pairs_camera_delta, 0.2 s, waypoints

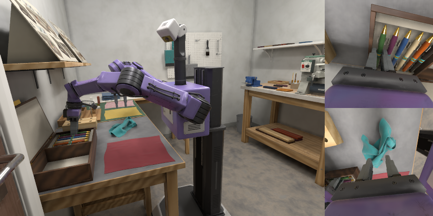R -235 -16 1014, 5 97 25, 95 -13 27, 38. L -428 119 860, -11 97 21, 30 23 -93, 17. Base. Camera 376, -5 -97 -26

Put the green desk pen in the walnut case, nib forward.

R: position x=+0 y=+1 z=-1 rotation rx=+0.2 ry=+0.3 rz=-0.1 grip=-1 | L: position x=-1 y=-5 z=-1 rotation rx=-0.3 ry=-0.2 rz=+0.7 | base forward=+0 left=+0 turn_left=+0.0
